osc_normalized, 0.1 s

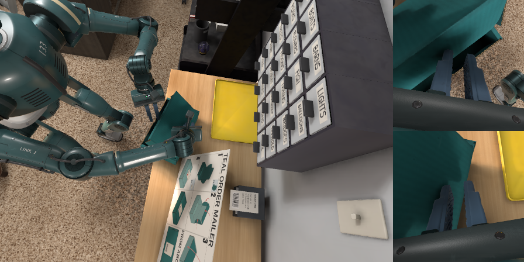R 595 93 120, -7 65 -75, 93 31 18, 15. L 458 57 165, 35 -42 -84, -79 -62 -2, 16. Base. Camera 650 -228 917, -2 36 -93, 94 33 10

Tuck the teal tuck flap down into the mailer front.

[-0.023, 0.018, 0.015, -0.006, 0.014, 0.011, 0.71, -0.002, 0.001, -0.007, 0.000, 0.000, 0.000, 0.71, 0.000, 0.000, 0.000]
